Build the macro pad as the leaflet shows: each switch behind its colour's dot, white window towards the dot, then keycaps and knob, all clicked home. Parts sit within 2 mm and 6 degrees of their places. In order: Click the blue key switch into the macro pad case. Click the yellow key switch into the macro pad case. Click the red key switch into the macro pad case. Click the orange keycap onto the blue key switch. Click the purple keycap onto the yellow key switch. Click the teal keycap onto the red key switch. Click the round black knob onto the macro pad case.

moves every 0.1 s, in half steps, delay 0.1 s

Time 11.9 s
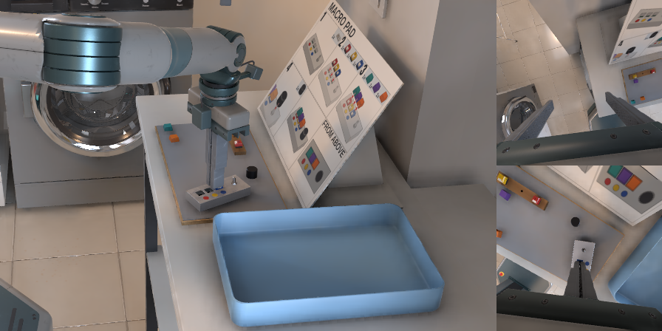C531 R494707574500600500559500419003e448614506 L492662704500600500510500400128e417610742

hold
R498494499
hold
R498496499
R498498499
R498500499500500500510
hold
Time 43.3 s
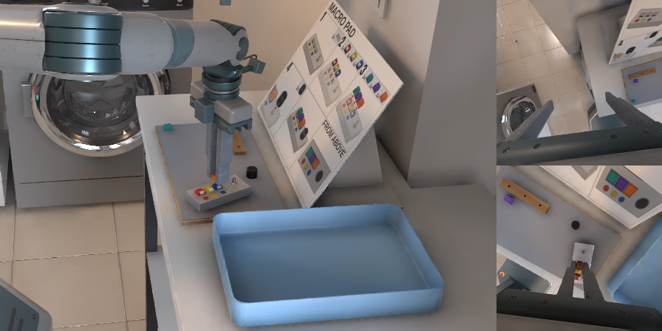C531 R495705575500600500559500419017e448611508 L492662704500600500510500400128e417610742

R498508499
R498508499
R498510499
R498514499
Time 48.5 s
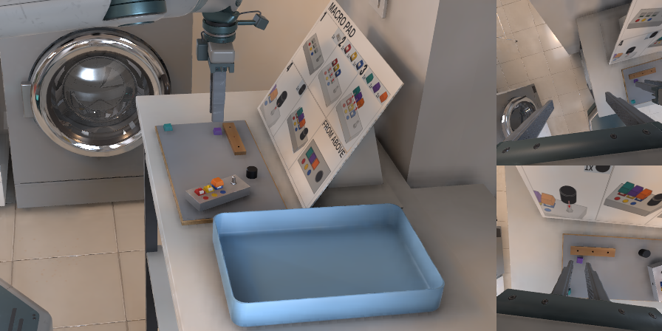C531 R492705635500600500515500401029e457612562 L492662704500600500510500400128e417609742

R498546496
R497540498
R497530498
hold
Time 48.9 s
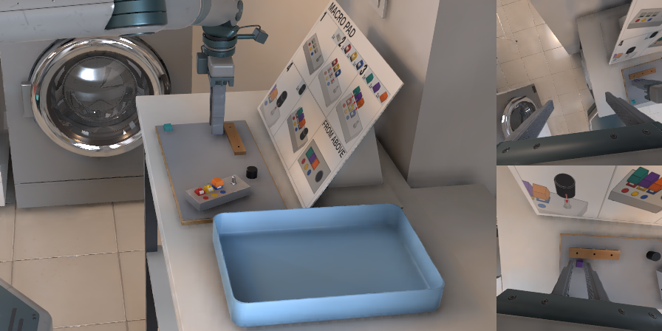C531 R492713635500600500515500401029e458617562 L492662704500600500510500400128e417609742

hold
R498500499
R498500499500500500481
hold
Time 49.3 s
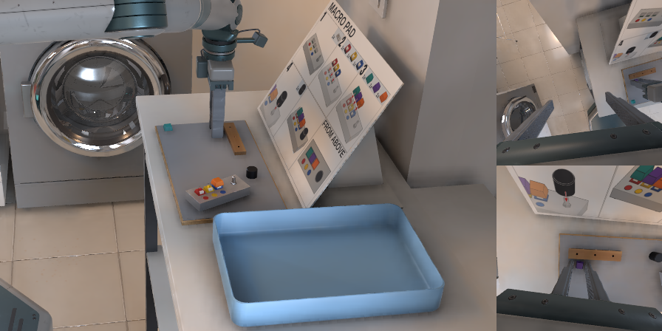C531 R492714635500600500515500401029e458618562 L492662704500600500510500400128e417609742

hold
hold
R498498499503500499493
hold
hold
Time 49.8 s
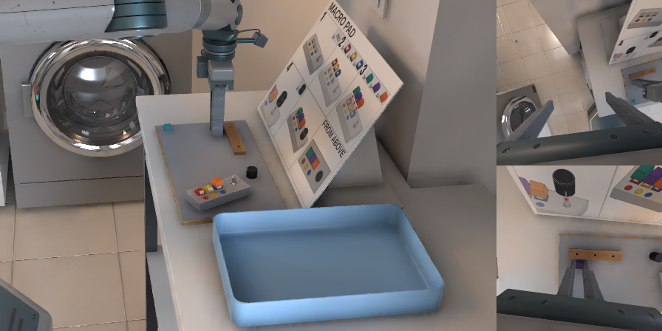C531 R492714635500600500515500401017e458618562 L492662704500600500510500400128e417609742

R497498498500500500500
hold
hold
hold
hold
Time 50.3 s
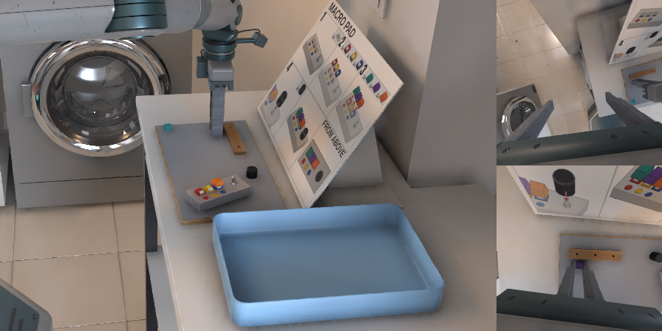C531 R492714635500600500515500401017e458618562 L492662704500600500510500400128e417609742

hold
R498498496
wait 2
R498488496
R498474496
R497446493
R497426483
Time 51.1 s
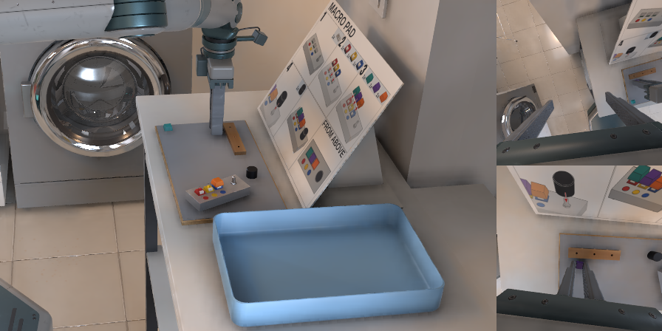C531 R492712635500600500515500401017e458617562 L492662704500600500510500400128e417609742

R497426452500494500500
R495444416500486500500
R492466388500480500500
R492482373499476502500e489482388
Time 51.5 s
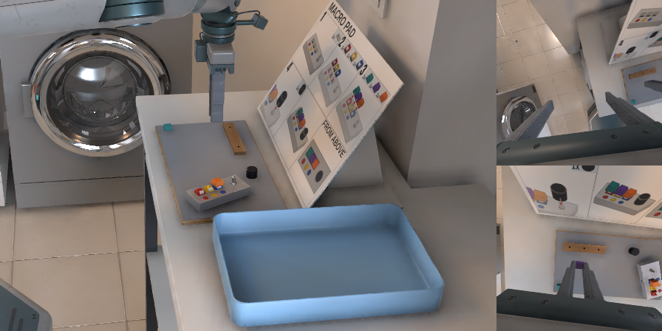C531 R492702627501600500519500402017e457610554 L492662704500600500510500400128e417609742

R492492366499476502500e486490386
R492498366499476502500e482494388
R492498366499476502500
R491498368499476502500
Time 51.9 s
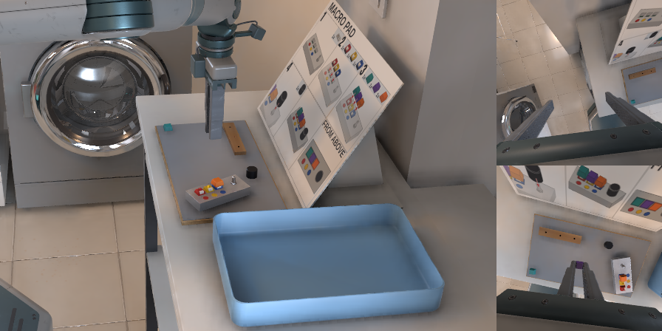C531 R491700605500600500532500405017e455607535 L492662704500600500510500400128e417610742

R490498367500476500500
R491500368500476500500
R492504378500476500500
R494512392499476502500
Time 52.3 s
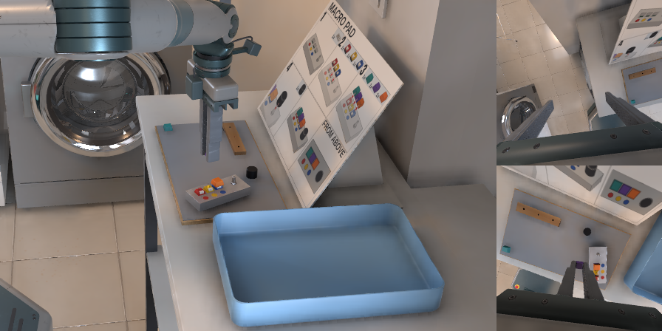C531 R491700584500600500545500411017e450607515 L492662704500600500510500400128e417610742

R494518423499476502500e479514449
R496522453499478502500
R496516478500484500500
hold
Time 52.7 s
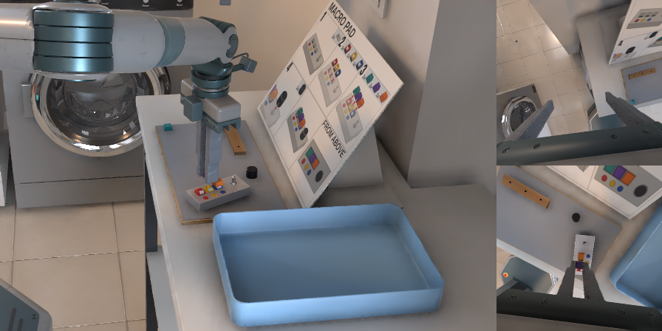C531 R490703572500600500556500417017e446609504 L492662704500600500510500400128e417610742

hold
R498500499
hold
hold
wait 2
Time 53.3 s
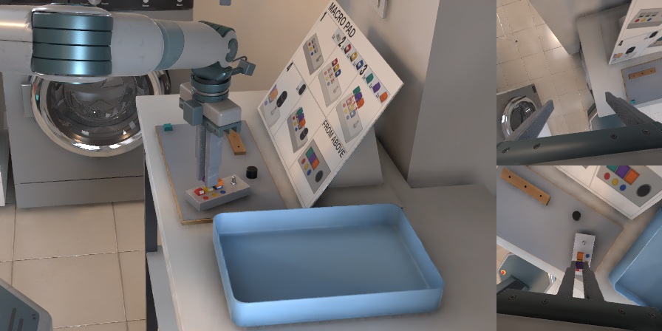C531 R490704571500600500558500419017e445610503 L492662704500600500510500400128e417610742

R499498502
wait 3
R497504501
R497510501
R497512501
R498510499
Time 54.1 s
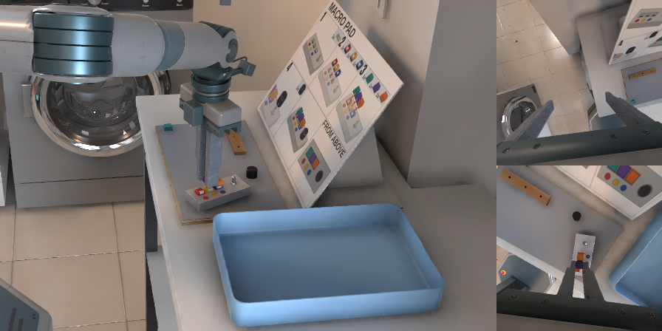C531 R490705572500600500558500419017e446610504 L492662704500600500510500400128e417610742

R498508499
R498506499
R498508499
R498512499
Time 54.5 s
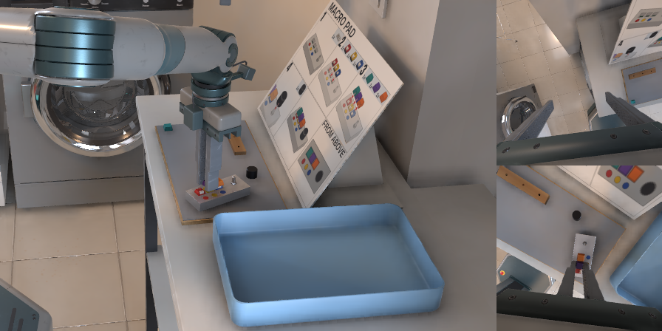C531 R490707572500600500558500419017e446611504 L492662704500600500510500400128e417610742

R497516501
R497520501
hold
hold
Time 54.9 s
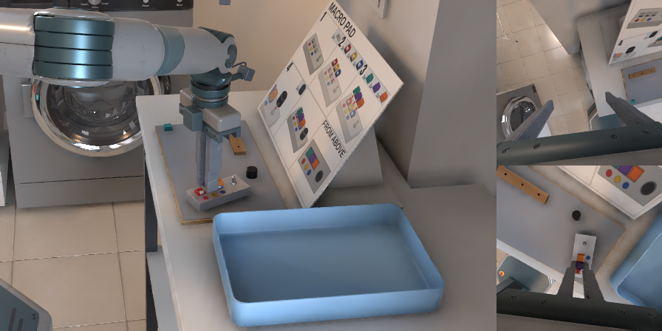C531 R490707572500600500558500419017e446611504 L491662704500600500510500400128e417609742

R497508501
R497498501
R497496501
R497494501
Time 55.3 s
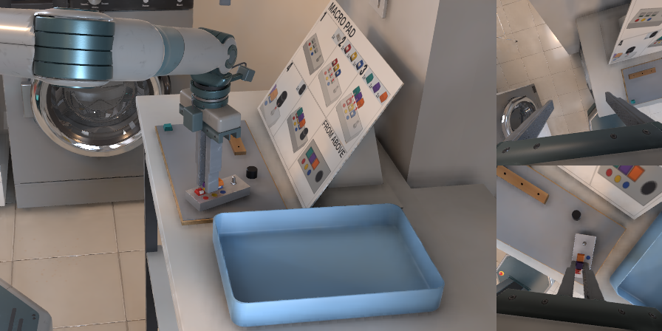C531 R490708571500600500558500419017e446612504 L492662704500600500510500400128e417610742

hold
hold
hold
hold
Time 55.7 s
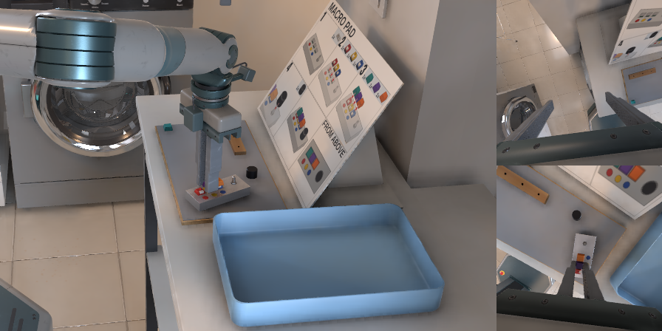C531 R490707572500600500558500419017e446611504 L492662704500600500510500400128e417610742

R498496499
R498498499500500500510
R498500499500500500509
hold
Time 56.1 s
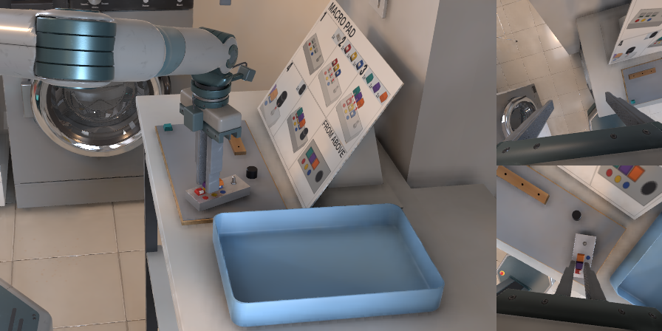C531 R490707572500600500558500419027e446611504 L492662704500600500510500400128e417609742

hold
hold
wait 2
R497486501500500500503
R495476504
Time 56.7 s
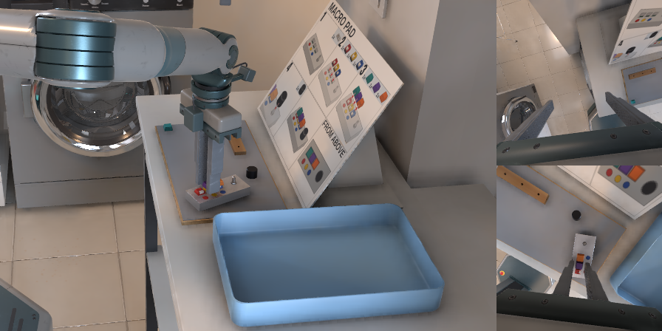C531 R491708572500600500558500419026e446612504 L492662704500600500510500400128e417610742

R490462522
R481458545
R471464577500504500500e520476552
R463478600498510499500e528478573
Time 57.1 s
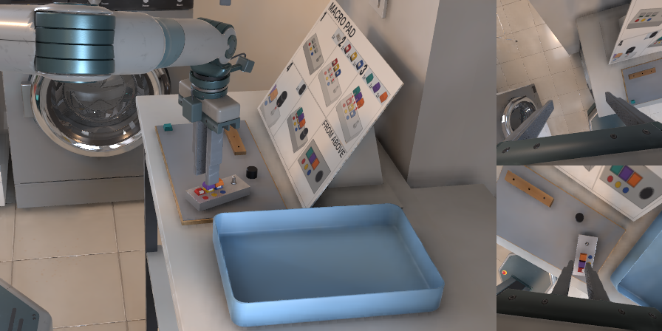C531 R489703574500600500558500419029e446609505 L492662704500600500510500400128e417609742

R456490618500516500500e532482588
R452496622500518500500
R451498624500518500500
R451498624500516500500
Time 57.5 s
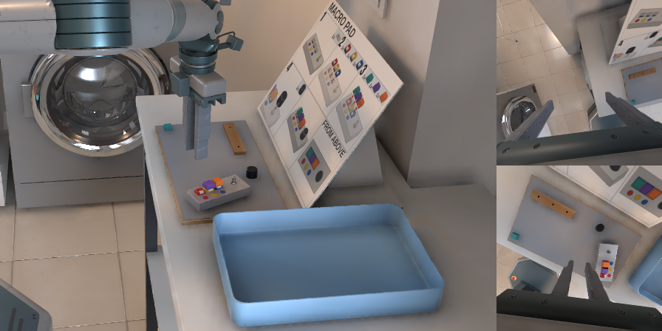C531 R483700592500600500552500415029e451605518 L492662704500600500510500400128e417610742

R451498624500516500500
R452498622501518498500
R454498624501518498500e516498611
R453500621503518499500e512500610
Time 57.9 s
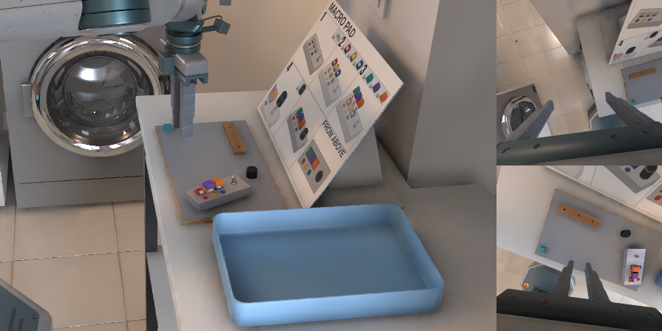C531 R475700612500600499544499410029e455604535 L492662704500600500510500400128e417610742

R455504615502516501500e508506608
R460510601502516501500e505510595
R471518570500516500500
R482522541501516498500
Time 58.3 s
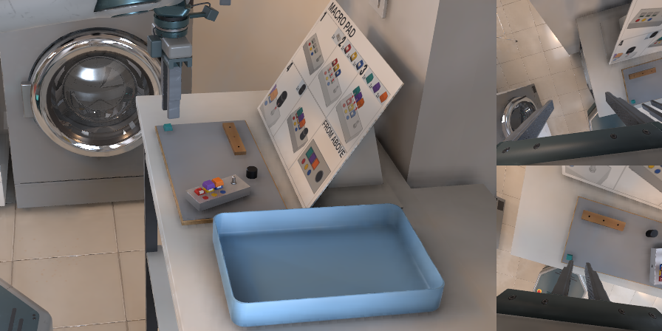C531 R468701631500600499535500406029e456604552 L492662704500600500510500400128e417610742

R490518518501512498500
hold
hold
hold
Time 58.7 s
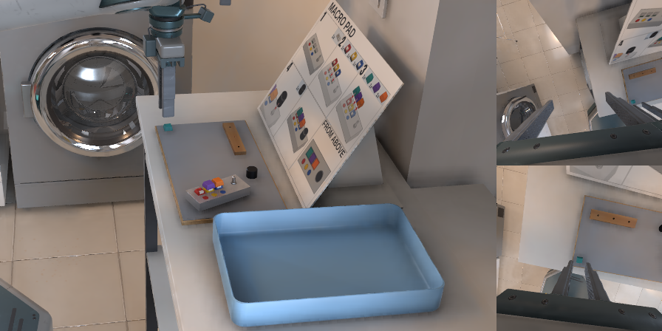C531 R466704637500600499528499404029e456605558 L492662704500600500510500400128e417610742

hold
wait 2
R499498494
hold
hold
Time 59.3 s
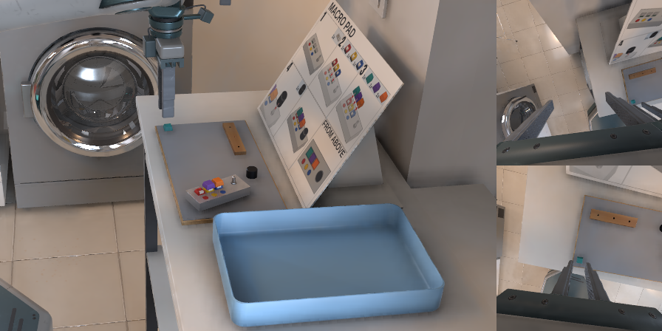C531 R466704637500600500528500404029e456605558 L492662704500600500510500400128e417610742

hold
hold
R498512499
R498528499
R498542499
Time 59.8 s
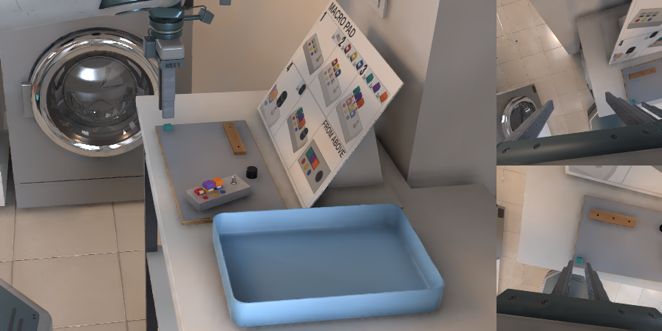C531 R466705637500600500528500404029e456606558 L492662704500600500510500400128e417610742

R499546497
R499540497
R497530498
hold
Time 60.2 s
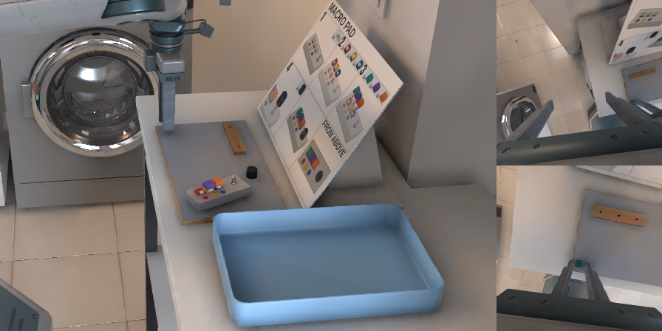C531 R466713636500600500528500404029e457610559 L492662704500600500510500400128e417610742

R498506499
hold
R498500499500500500481
hold
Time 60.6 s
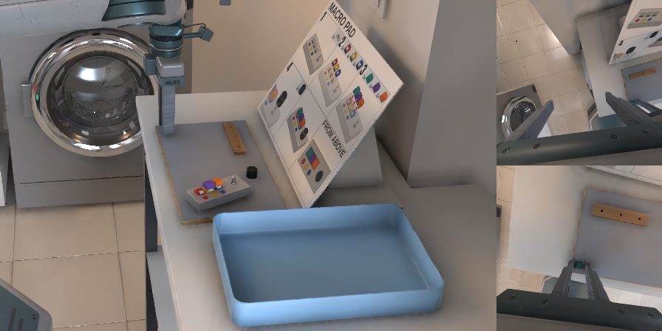C531 R466714637500600500528500404029e457612559 L492662704500600500510500400128e417610742

hold
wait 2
R499498497502500501493
hold
hold
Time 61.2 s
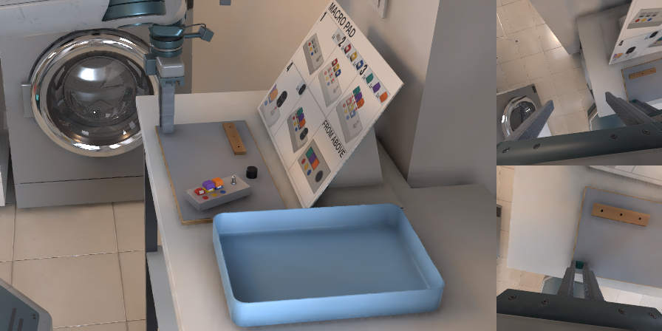C531 R466714637500600500528500404017e457612559 L492662704500600500510500400128e417610742

hold
R497498498
hold
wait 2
R498486499
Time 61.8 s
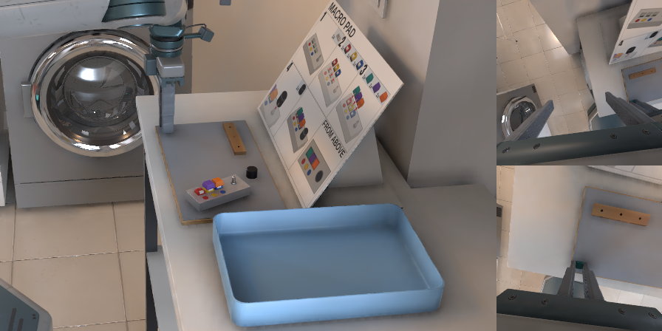C531 R466714637500600500528500404017e457612559 L492662704500600500510500400128e417610742

R499470497
R502440489
R505422475
R515426440500496500500
